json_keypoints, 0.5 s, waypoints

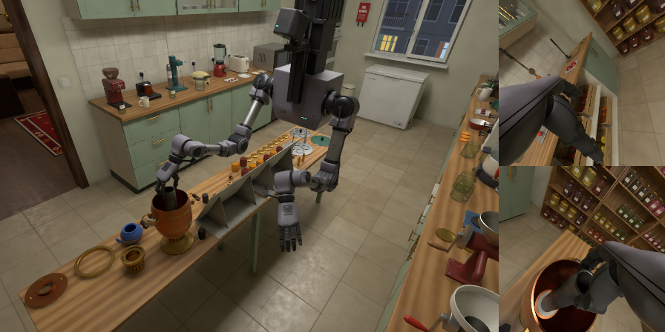R 675 -245 341, 1 1 -100, 100 -3 1, 45, tips 7 18 123, 23 75 125, 5 81 126, -12 43 55, -28 40 51. L 540 286 320, 4 25 -97, -83 -53 -17, 96, tips 15 12 123, 26 -105 124, 5 -106 125, -16 -106 122, -40 -102 103. Base. Camera 1188 607 1117, -65 -52 -55, -64 77 4
{"right": {"points": [674.7, -246.2, 461.3, 642.9, -244.1, 341.1, 708.0, -245.8, 341.5], "thumb": [6.8, 17.9, 123.3], "index": [23.1, 75.5, 125.5], "middle": [5.0, 80.5, 125.6], "ring": [-11.8, 42.9, 55.4], "little": [-27.7, 39.8, 51.1]}, "left": {"points": [535.7, 255.9, 435.7, 492.2, 255.5, 309.7, 588.4, 317.3, 329.8], "thumb": [15.0, 12.0, 123.1], "index": [25.9, -105.4, 124.4], "middle": [5.0, -106.2, 125.3], "ring": [-16.1, -106.3, 121.7], "little": [-39.7, -102.0, 103.2]}, "base": [0.0, 0.0, 0.000]}

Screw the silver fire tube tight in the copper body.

{"right": {"points": [674.1, -246.4, 461.2, 649.4, -247.8, 341.2, 699.1, -241.1, 341.3], "thumb": [19.9, 54.7, 112.2], "index": [22.1, 56.3, 121.2], "middle": [5.0, 56.0, 118.2], "ring": [-11.7, 42.9, 55.4], "little": [-27.4, 39.8, 51.0]}, "left": {"points": [535.0, 256.0, 435.4, 491.6, 255.3, 309.4, 587.8, 317.0, 329.3]}, "base": [-0.1, -0.2, -0.001]}
